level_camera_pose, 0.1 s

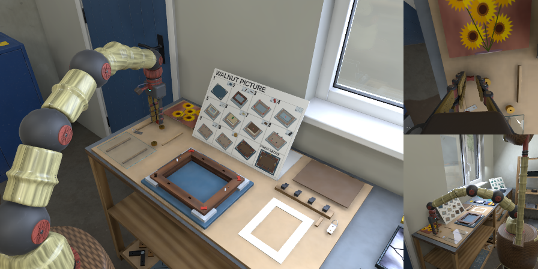R -211 774 1214, 0 100 0, 67 0 -74, 27. Camera 1597, -1 58 81, 100 2 0
R447694553500600500567500426027

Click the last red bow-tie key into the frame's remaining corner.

R447694554500600500567500426012
